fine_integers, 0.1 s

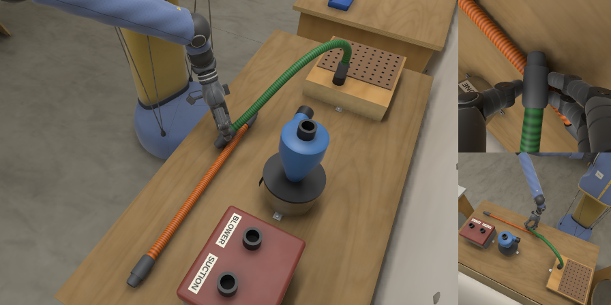R 745 -279 57, 51 -6 -86, -72 52 -47, 30, tips 0 -26 176, 15 27 178, -15 26 178. Base. Camera 1300 -775 904, -45 42 -79, 67 74 1
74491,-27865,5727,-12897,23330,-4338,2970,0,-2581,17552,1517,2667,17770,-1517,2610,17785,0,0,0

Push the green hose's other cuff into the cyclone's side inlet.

74554,-27605,9273,-13189,23157,-4673,1516,0,583,16122,1517,71,16769,-1517,-26,16740,2,-3,3
